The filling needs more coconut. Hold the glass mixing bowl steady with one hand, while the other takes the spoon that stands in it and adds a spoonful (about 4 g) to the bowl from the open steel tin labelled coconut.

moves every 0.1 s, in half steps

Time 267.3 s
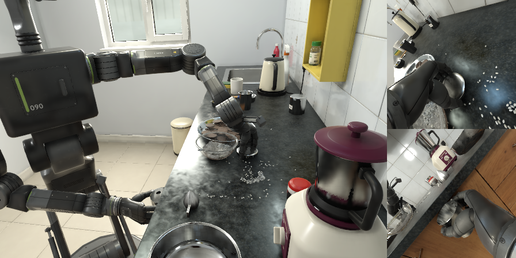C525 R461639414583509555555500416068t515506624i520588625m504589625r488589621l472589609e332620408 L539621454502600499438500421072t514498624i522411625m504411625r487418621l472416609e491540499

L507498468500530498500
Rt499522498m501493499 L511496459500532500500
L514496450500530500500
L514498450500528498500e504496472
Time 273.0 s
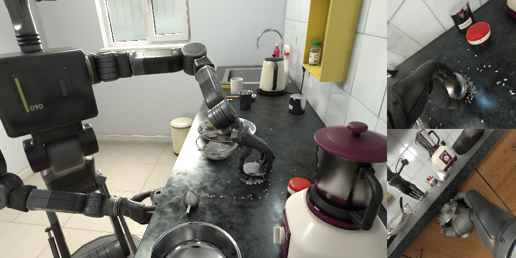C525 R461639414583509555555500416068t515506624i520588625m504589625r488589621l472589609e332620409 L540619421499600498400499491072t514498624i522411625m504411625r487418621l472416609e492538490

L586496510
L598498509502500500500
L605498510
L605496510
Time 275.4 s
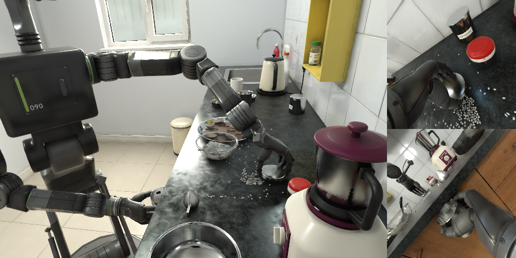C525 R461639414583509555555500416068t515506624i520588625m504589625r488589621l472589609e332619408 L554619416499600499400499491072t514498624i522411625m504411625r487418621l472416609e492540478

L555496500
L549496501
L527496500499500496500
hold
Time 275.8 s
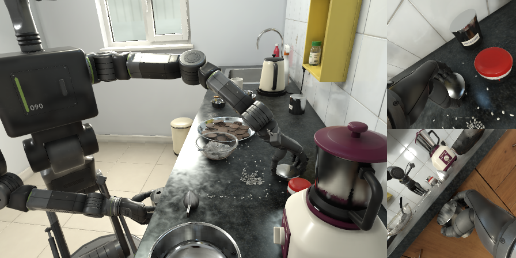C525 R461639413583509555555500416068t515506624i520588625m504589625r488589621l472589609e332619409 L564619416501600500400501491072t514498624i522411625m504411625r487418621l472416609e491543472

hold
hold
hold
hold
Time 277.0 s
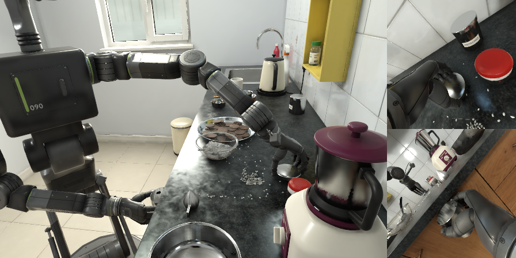C525 R461639413583509555555500416068t515506624i520588625m504589625r488589621l472589609e332619408 L564619416502600499400502491072t514498624i522411625m504411625r487418621l472416609e491543472

hold
L510496510500500502500
L527498519501500504500
L534498523501500504500
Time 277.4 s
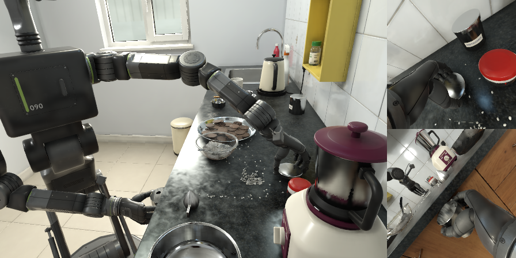C525 R461639413583509555555500416068t515506624i520588625m504589625r488589621l472589609e332619408 L566619417501600500400501491072t514498624i522411625m504411625r487418621l472416609e491544471

L529498520498500502500
L515502513498498502500
L498506502500496500500
L481504496500494500500
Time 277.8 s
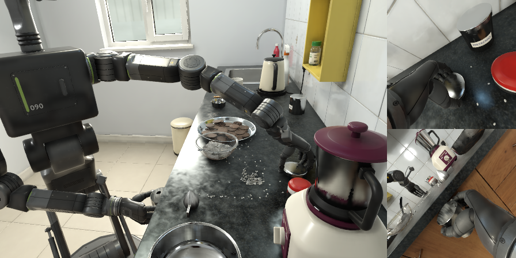C525 R461639414583509555555500416068t515506624i520588625m504589625r488589621l472589609e332619408 L571620420498600499401498490072t514498624i522411625m504411625r487418621l472416609e490547469

L468500493500492500500
L452496488500490498500
L436496481500490498500
Rt501522499i501488500m499494500 L428496481500488500500
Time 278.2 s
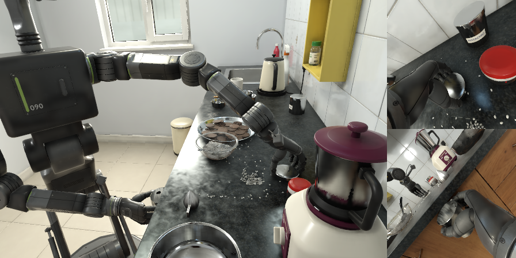C525 R461639413583509555555500416068t515506624i520588625m504589625r488589621l472589609e332619408 L562621417499600499401499483072t514498624i522411625m504411625r487418621l472416609e491543472

L428496481500488502500
L430496481502488502500
L432496480502488502500
L443498484500488500500
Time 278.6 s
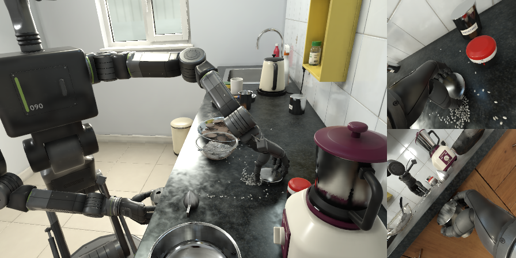C525 R461639413583509555555500416068t515505624i521588625m503589625r488589621l472589609e332619408 L548620413499600500403499475072t514498624i522411625m504411625r487418621l472416609e492541473

L459496491500488500500
L480490500500488502500
L492486510500488502500
L497488533500488500500
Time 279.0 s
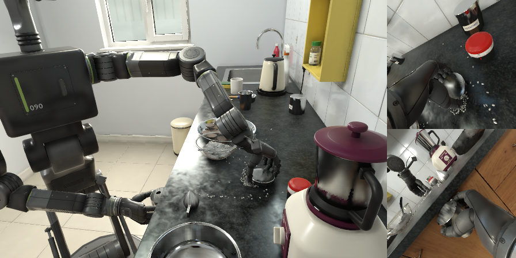C525 R461639413583509555555500416068t515505624i521588625m503589625r488589621l472589609e332619408 L543619413498600499406498466072t514498624i522411625m504411625r487418621l472416609e491540473

L498494558500488498500
L500496582500488498500e508488564
L500496594500486498500
L499496598498482500500
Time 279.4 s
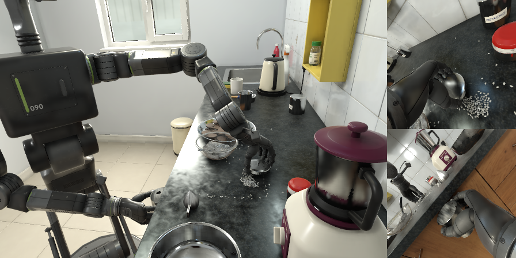C525 R461639414583509555555500416068t515505624i521588625m503589625r488589621l472589609e332620409 L543619428500600499410499457072t514498624i522411625m504411625r487418621l472416609e492538485

L499496598498480500500
L501498596500478500500
L500498594500478500500
L500498584500480498500
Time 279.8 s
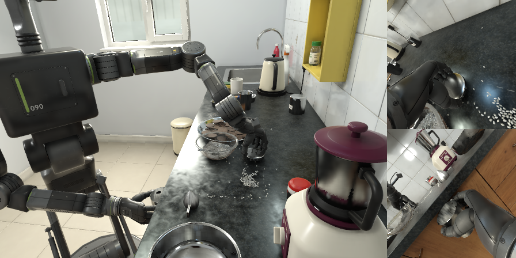C525 R461639414583509555555500416068t515505624i521588625m503589625r488589621l472589609e332620409 L543619449500600498417499444072t514498624i522411625m504411625r487418621l472416609e491538501

L499498572500482498500
L498504539500488500500
L497508507
L498508480502502500500
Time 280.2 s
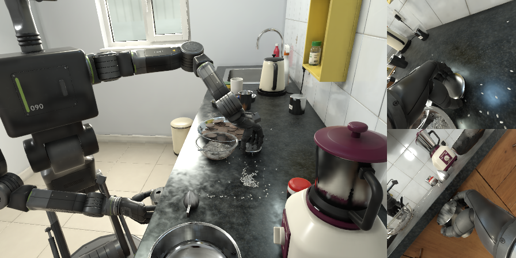C525 R461638414583509555555500416068t515505624i521588625m503589625r488589621l472589609e332620409 L543620458501600497422499437072t514498624i522411625m504411625r487418621l472416609e490539507

L497502466502506500500
L494498446500510500500
L493496430500510500500e510496444
L493496420500510500500e510492434
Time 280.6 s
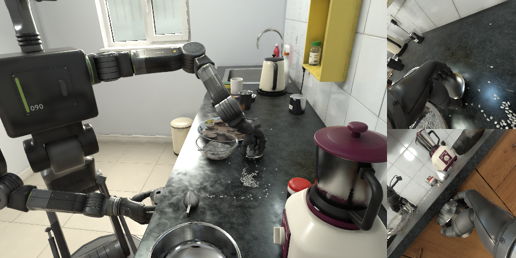C525 R461639414583509555555500416068t515505624i521588625m503589625r488589621l472589609e332620409 L543621448501600498419499441072t514498624i522411625m504411625r487418621l472416609e491539499

L495496419500510500500
L493498422
L493498424500504498500
L493498438
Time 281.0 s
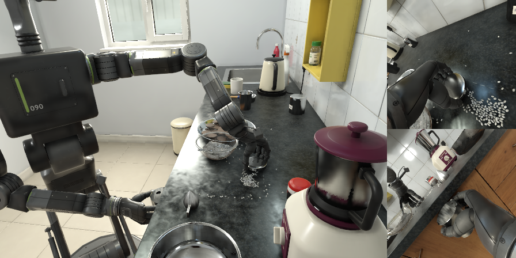C525 R461639413583509555555500416068t515505624i521588625m503589625r488589621l472589609e332620409 L542621431501600498416499445072t514498624i522411625m504411625r487418621l472416609e492538485

L495496458
L495490485
L493486506500498500500
L490486531500494500500
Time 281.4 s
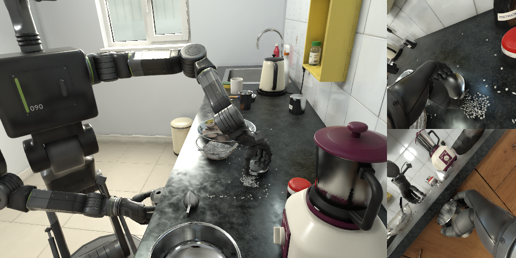C525 R461639413583509555555500416068t515505624i521588625m503589625r488589621l472589609e332620409 L541619427501600498416500445072t514498624i522411625m504411625r487418621l472416609e492538481

Ri499488500m501494499 L486492548500492500500
L483496563500488500500
L481496570500486500500
L480496568500486500500
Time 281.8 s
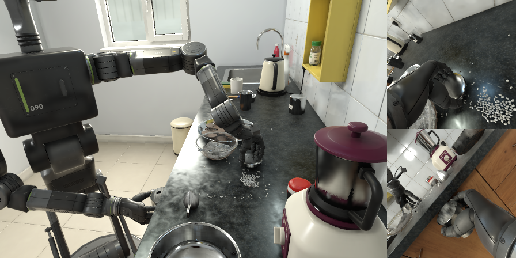C525 R461639414583509555555500416068t515505624i520588625m504589625r488589621l472589609e332620409 L538619439501600498421500439072t514498624i522411625m504411625r487418621l472416609e492538492

L483498555500486500500
L488498531
hold
hold
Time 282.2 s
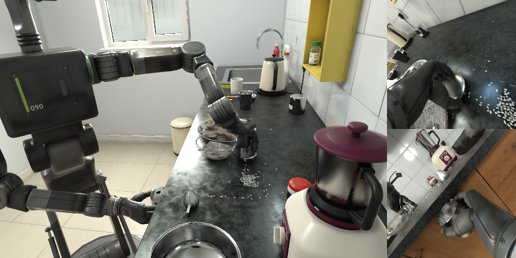C525 R461639414583509555555500416068t515505624i520588625m504589625r488589621l472589609e332620409 L536619446501600498425500434072t514498624i522411625m504411625r487418621l472416609e492538498

hold
hold
hold
hold
L499504496
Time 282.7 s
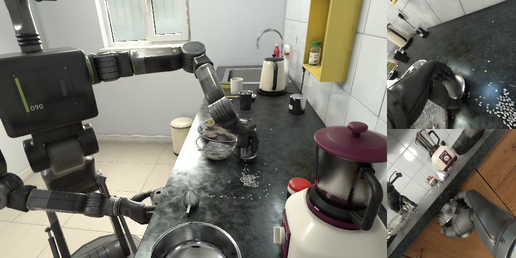C525 R461639414583509555555500416068t515505624i520588625m504589625r488589621l472589609e332620409 L536619446501600498425500434072t514498624i522411625m504411625r487418621l472416609e492538498

L500510492500502500500
L499506484500510500500
L499500476500520498500
L499498459500526498500
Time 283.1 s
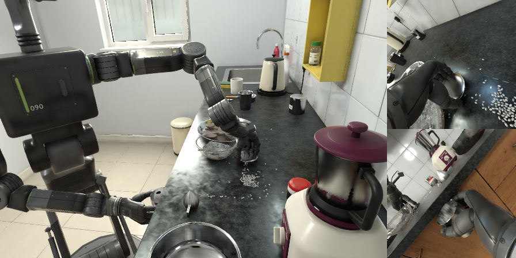C525 R461639414583509555555500416068t515505624i520588625m504589625r488589621l472589609e332620409 L536620444501600498422500438072t514498624i522411625m504411625r487418621l472416609e492538496

L498498443500526498500
L500496434500524500500e503494458
L500498434500522500500e502494454
L500498434500518498500
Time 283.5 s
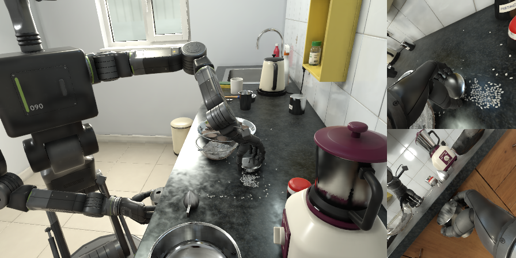C525 R461638414583509555555500416068t515505624i520588625m504589625r488589621l472589609e332620409 L537620430501600498411500455072t514498624i522411625m504411625r487418621l472416609e492538488

L499498439500516498500
L499496451500514500500
L499496467500512500500
L501490487500512498500
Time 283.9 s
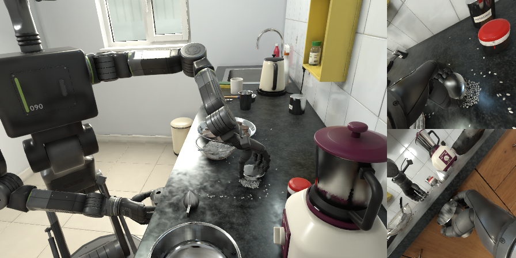C525 R461639413583509555555500416068t515505624i520588625m504589625r488589621l472589609e332620409 L537620420501600498407500464072t514498624i522411625m504411625r487418621l472416609e492538481

L505484505500512498500
L516486527498512500500
L526494545498512502500
L538498559500512500500
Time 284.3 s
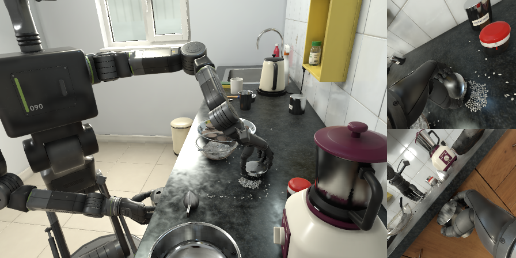C525 R461639414583509555555500416068t515505624i520588625m504589625r488589621l472589609e332620409 L541619425501600497404500473072t514498624i522411625m504411625r487418621l472416609e492537488

L544496568500512500500
L541496565500512500500
L534498554500512500500
L516504527500512500500
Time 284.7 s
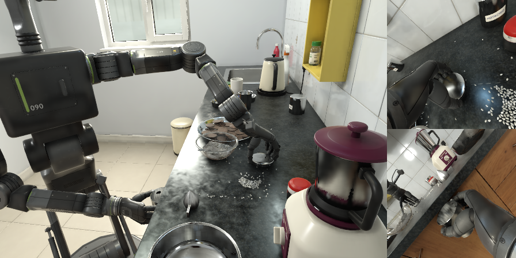C525 R461639414583509555555500416068t515505624i520588625m504589625r488589621l472589609e332620409 L549619437500600497402499481072t514498624i522411625m504411625r487418621l472416609e491538499

L501508504500510500500
L488506484500510500500
L481500471500510500500
L470498455
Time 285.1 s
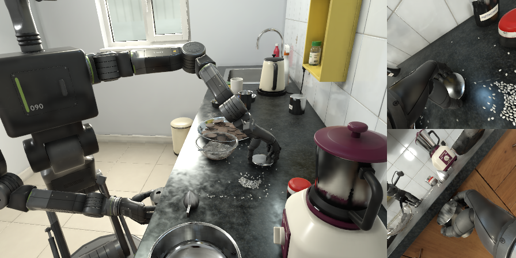C525 R461639414583509555555500416068t515505624i520588625m504589625r488589621l472589609e332620409 L549620437500600497401499488072t514498624i522411625m504411625r487418621l472416609e491539499

L460498441500504500500e506494460
L457498436e506492452
L457496434
L457498436
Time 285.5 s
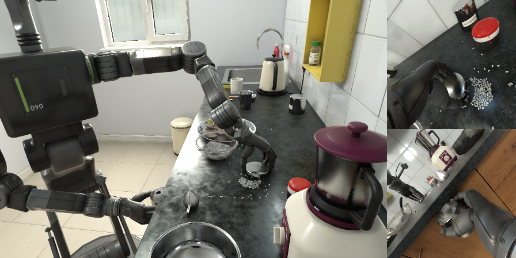C525 R461639414583509555555500416068t515505624i520588625m504589625r488589621l472589609e332620409 L541621425499600497400499491072t514498624i522411625m504411625r487418621l472416609e492537490

L460496439
L466498450
L476496464
L490490484
